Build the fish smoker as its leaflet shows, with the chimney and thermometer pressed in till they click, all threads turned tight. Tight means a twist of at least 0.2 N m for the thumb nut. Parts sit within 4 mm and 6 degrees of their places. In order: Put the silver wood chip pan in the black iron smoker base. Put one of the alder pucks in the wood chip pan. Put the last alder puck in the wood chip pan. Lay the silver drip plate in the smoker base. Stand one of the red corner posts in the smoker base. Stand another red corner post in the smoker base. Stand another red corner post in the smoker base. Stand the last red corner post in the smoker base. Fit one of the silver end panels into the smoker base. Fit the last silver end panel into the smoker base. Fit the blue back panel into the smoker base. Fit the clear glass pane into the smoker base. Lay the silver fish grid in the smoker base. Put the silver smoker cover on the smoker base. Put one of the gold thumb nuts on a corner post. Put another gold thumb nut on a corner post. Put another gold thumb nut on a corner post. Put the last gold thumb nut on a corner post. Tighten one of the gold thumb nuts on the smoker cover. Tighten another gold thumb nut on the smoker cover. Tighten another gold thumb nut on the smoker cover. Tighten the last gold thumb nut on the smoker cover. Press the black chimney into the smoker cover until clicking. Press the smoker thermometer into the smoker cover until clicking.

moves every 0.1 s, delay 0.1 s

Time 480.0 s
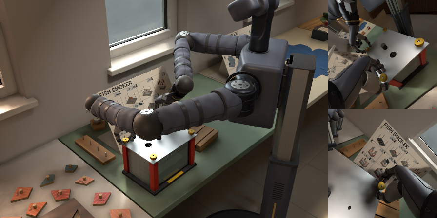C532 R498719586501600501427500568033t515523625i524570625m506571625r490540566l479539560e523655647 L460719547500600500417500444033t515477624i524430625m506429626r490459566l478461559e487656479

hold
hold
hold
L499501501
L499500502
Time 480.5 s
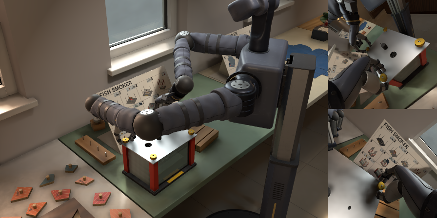C532 R498719586501600501427500568033t515523625i524570625m506571625r490540566l479539560e523655647 L460719547500600500418500443033t515477624i524430625m506430625r490459566l478461559e487656479

L499500503
Lm500499500
hold
hold
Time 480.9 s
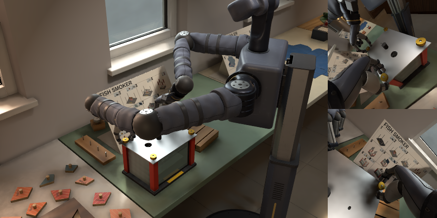C532 R498719586501600501427500568033t515523625i524570625m506571625r490540566l479539560e523655647 L459719547500600500418500443033t515477624i524430625m506430625r490459566l478461559e487656479

L500500500500501500500t500495500i500503500m500505500
L500500500500502500500
Lt500495500i500504500m500505500
L500500501500501500500t500496500i500504500m500505500
L500500501500502500500t500501500m500505500
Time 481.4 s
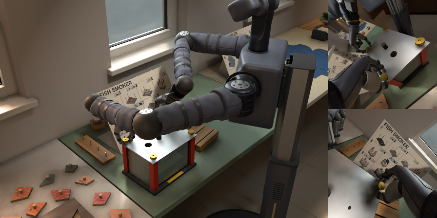C532 R498719586501600501427500568033t515523625i524570625m506571625r490540566l479539560e523655647 L459719547500600500417500445025t515473624i524433625m506434625r490459566l478461559e487656480

Li500504500m500505500
L501500500500502500500i500504501m500501500
hold
L500500500500501500500i500505500m500499500
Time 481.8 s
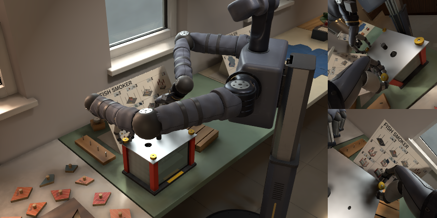C532 R498719586501600501427500568033t515523625i524570625m506571625r490540566l479539560e523655647 L459719548500600500415500447022t515474625i524437625m506438626r490459566l478461559e486656480

L499501500500502500500t500493499i500504499m500503499
Lt502478494i498511496m500510496r500500498l501499498
L500501499500501501500t503467488i497516494m499516493r500500497
L500501500500502501500t504465485i497519492m499516492l501499497
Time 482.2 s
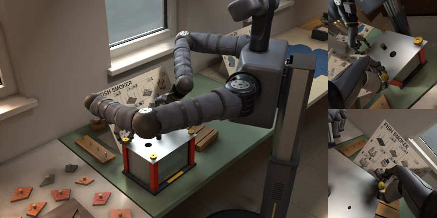C532 R498719586501600501427500568033t515523625i524570625m506571625r490540566l479539560e523655647 L459719548500600500414500449018t515472624i524439626m506439625r490459565l479461559e486656481

L500500500500502500500t505464484i497519492m499516492r500500497
Lr500500497l500500498
L500500499500502500500t504472489i497515494m499512494l500500498
L500500499500507500500t504476491i497514495m499511495r500500497l500500498
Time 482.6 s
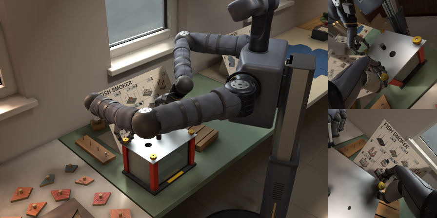C532 R498719586501600501427500568033t515523625i524570625m506571625r490540566l479539560e523655647 L459719548500600500413500451016t514470624i524439625m507441625r490459562l479460556e486656481

L500500499500511500500t504474490i497515494m499512494l500499498e496496509
L500500500500513500500t504470488i496517493m499513493r500499497l500499498
L500500499500514500500t504467485i496519492m499514492l500499498
L500500499500514500500t503465484i496521491m499515492r500499498l500499498
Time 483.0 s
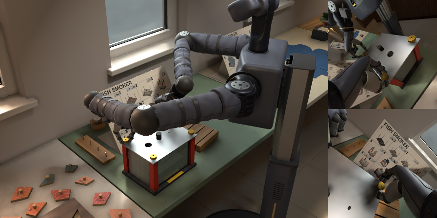C532 R498719586501600501427500568033t515523625i524570625m506571625r490540566l479539560e523655647 L459719548500600500407500463016t517471624i524439626m507441624r490459559l478459553e484655485

L500500499500514501500m499514493
L500500499500514501500t500466485r500499499
L500500498500514500500
L500500498500514500500
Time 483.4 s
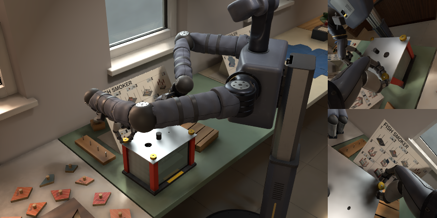C532 R498719586501600501427500568033t515523625i524570625m506571625r490540566l479539560e523655647 L459719548500600500401500484015t520470624i521438626m506443624r490458557l478458551e483656489

L500500498499514500500t497466484m499511494r499499499
L499500498499514501500
L499500498500514501500t494466485m500510495e498495508
L500500498500514500500t493467485i500521492
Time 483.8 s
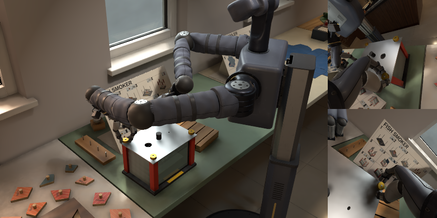C532 R498719586501600501427500568033t515523625i524570625m506571625r490540566l479539560e523655647 L459719548500600500400500504014t522469624i521437626m505445623r490457556l478458551e482656494

L500501498500514500500t492468485i500524490m500509495
L500501497500515501500
L500500497500515501500t490468485
L500500498500514500500i495522491
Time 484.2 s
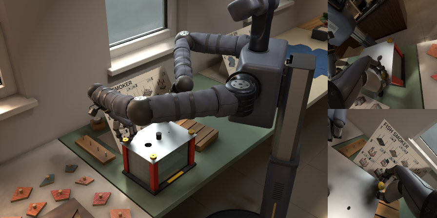C532 R498719586501600501427500568033t515523625i524570625m506571625r490540566l479539560e523655647 L459719548500600500403500524012t523468623i525437626m505445623r490457556l478458551e481655497

L500500498500513500500
L500500498500509501500t488469485
hold
Lt486469485i497522491
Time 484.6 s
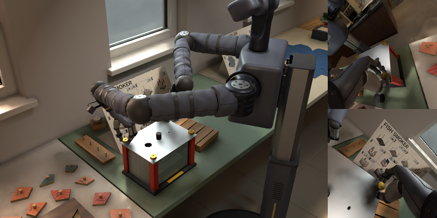C532 R498719586501600501427500568033t515523625i524570625m506571625r490540566l479539560e523655647 L459719548500600500408500539012t523468623i523437626m504446623r490457556l478458551e480655499

L500500499500501500500
hold
Lt486469485i497524491
L500500498t491475490i498518493m501506496
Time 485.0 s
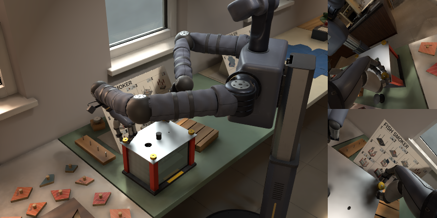C532 R498719586501600501427500568033t515523625i524570625m506571625r490540566l479539560e523655647 L459719548500600500408500539012t523468623i524436626m504446623r490457556l478458551e480655500

Lt495492498i498506498m501502499
Lt500501500i498499500m500499500
Lt499502500i499498500m500498500
Lt499503500i499497500m499496500
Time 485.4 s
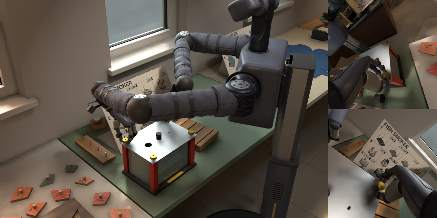C532 R498719586501600501427500568033t515523625i524570625m506571625r490540566l479539560e523655647 L459719548500600500408500539013t524469623i525436626m504445623r490457556l478458551e480655499

Lt499504500i499496500m499495500
Lt495508500i499493499m500486501r500502504l501502502
Lt493506501i499493500m501484502r500501504l501503503
Lt493503501i500497500m503486502r500502507l500502505
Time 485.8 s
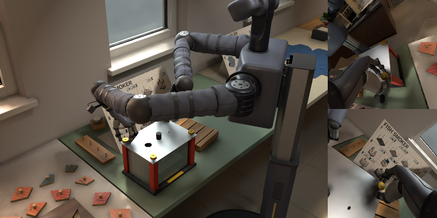C532 R498719586501600501427500568033t515523625i524570625m506571625r490540566l479539560e523655647 L459719548500600500408500540024t523474623i524431625m503439624r490458557l478459552e480655499

L500500501i500501500m503496501l500501504
Lm502501500r500501505
Li500502500m501503500r500500502l501500502
Lt499500500r500500502l501500502
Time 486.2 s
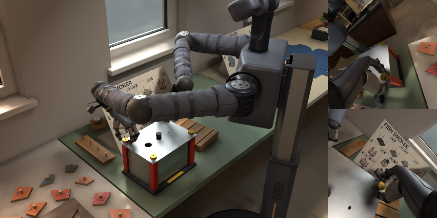C532 R498719586501600501427500568033t515523625i524570625m506571625r490540566l479539560e523655647 L459719548500600500408500540034t516477624i524429625m506428625r490460564l478461557e480655499

hold
Ll500500502
R500498500t500499500i500502501m500501500 L500498500t500501500i500498500m500499500
R501490501500501499500e500486500 L500490500e499499500
R502482501e501474500 L500480500e500488497
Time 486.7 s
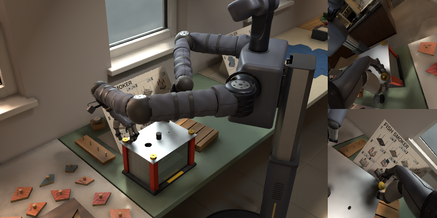C532 R498719586501600501427500568033t515523625i524571625m506571625r490540566l479539560e523655647 L459719548500600500408500540033t515477624i524429625m506429625r490460566l478461559e480655499

R502480499500498500500e502477501 L502476498501498500500t500501500m500499500e500485494
R503484497500494500500e502486502 L503476495502495499500e503484489
R503488495500488500500 L503483492504490498500e505486483
R504491492500482499500 L504491490505485498500e506491478
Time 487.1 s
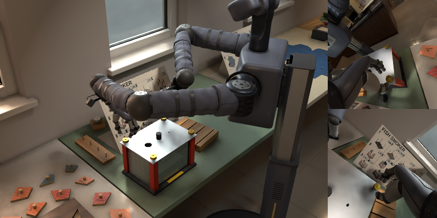C532 R499712586502600501424501565035t515522625i524572626m506572625r490540566l479539560e524646647 L460710547500600501407500537036t515478624i524428625m507428625r490460566l478461560e481649497

R505493490501477499500 L507498486506480498500
R506496488501473500500 L510502483508476499500
R507499488500470500500e506504515 L513506483508474500500
R506500490499469500500e508506519 L514508485508472500500
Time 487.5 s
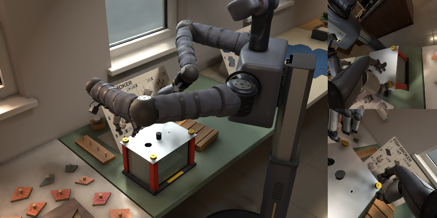C532 R501709582502600502407501537035t515522625i524572626m506572625r490540566l479539560e525643650 L463708542501599511400500509036t515478624i524428625m507428625r490460566l478461560e486648483

R504503492498470500500e510502522 L516508489507471500500
R504506494498470500500 L517507492505471501500
R507507493499469499500 L519505496504471501500
R511505491499469499500 L520502498502471500500
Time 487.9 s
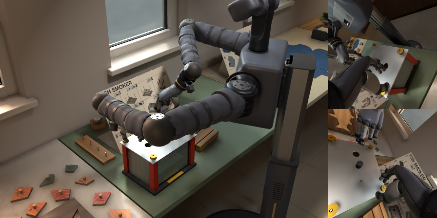C532 R503710578501600502400501491035t515522625i524572626m506572625r490540566l479539560e529644659 L469712537492598519406499466036t515478624i524428625m507428625r490460566l478461560e497652464

R516502487498470500500e508500514 L521500500500471499500
R521498484498470500500e506495509 L521498502499471498500
R525495481499470500500 L519495501498471497500
R528493480500471500500 L517493499498471496500
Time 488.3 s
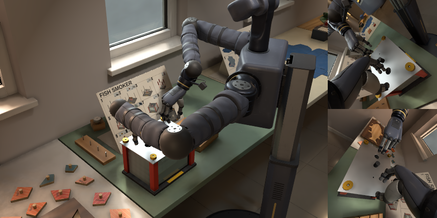C532 R509711572501600501415502447035t515522625i524572626m506572625r490540566l479539560e532644664 L478712537485598515430500429036t515478624i524428625m507428625r490460566l478461560e509653451

R528494480500473500500 L515490495498471496500
R527497481499477500500 L513488491498471495500
R523501483499482500500 L510487486498471494500
R517505487500486500500e494499491 L508488483499471494500
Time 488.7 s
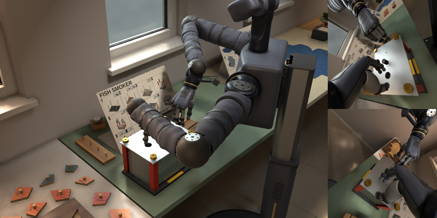C532 R521709563500600501443501418035t515522625i524572626m506572625r490540566l479539560e531642662 L484708534487599505467500406036t515478624i524428625m507428625r490460566l478461560e520654443

R511510492500491500500e495503493 L506491481499473494500
R506512496500495500500 L504494480499475494500
R502508499 L502500482500479495500
L501506484500483497500
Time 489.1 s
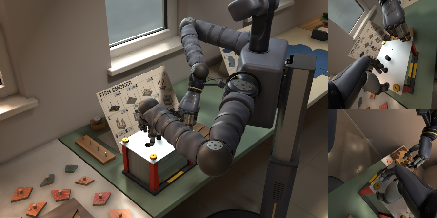C532 R527712559500600501456501410035t515522625i524572626m506572625r490540566l479539560e529643659 L487704526495600500507500400036t515478624i524428625m507428625r490460566l478461560e533655437

R500500501 L501514487500487497500
L501520491500491498500
L500520495500495499500
L500515498
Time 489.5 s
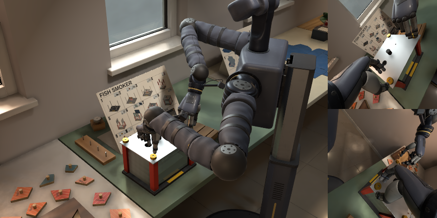C532 R527713559500600501456501410035t515522625i524572626m506572625r490540566l479539560e529644659 L488709520500600500528500404036t515478624i524428625m507428625r490460566l478461560e541656434

L500508499
R500500500
hold
hold
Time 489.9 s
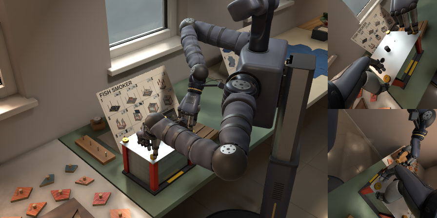C532 R527713559500600501456501410035t515522625i524572626m506572625r490540566l479539560e529644659 L488713520500600500529500404036t515478624i524428625m507428625r490460566l478461560e542656434

hold
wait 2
R500502500499500500500t500501500i500498500m500499500 L500502500t500496500i500502500m500502500
R499505499 L500505499t500492498i500504499m500504499r500500499l501499498
R499507499 L500506499500499500500t500497500i500502500m500502500r501500500l501500500
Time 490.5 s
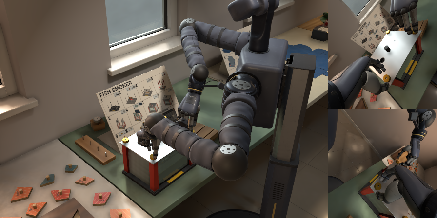C532 R527714559500600500456500410034t515522625i524571626m506571625r490540566l479539560e529644659 L488714520500600500529500404033t515477624i524429625m507429625r490460566l478461560e542656434

R499507499499499500500 L499506499t500502500
R499506499 L500506499r500500501l500500501
R500506500 L500506500m500499500
R501506500 L500505500
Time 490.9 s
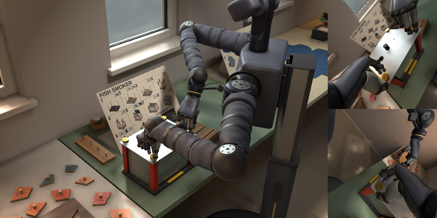C532 R526716559500600499457499410033t515523625i524570626m506571625r490540566l479539560e529647659 L488717519500600500530500405032t515476624i524430625m507430625r490460566l479461560e542656434

R500505500 L500505500
R500503500
hold
hold
